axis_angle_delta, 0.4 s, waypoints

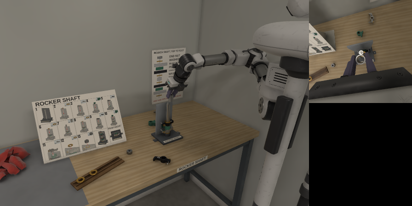R 703 177 267, 50 5 -86, 10 -100 -1, 26. Base. Camera -204 735 654, 83 -42 -38, -45 -89 1

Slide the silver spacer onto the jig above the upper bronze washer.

position: 1.9 0.2 -0.4; rotation: 0.85 0.49 0.21 0.1; gripper: 1.9
base: 0.0 0.0 0.0
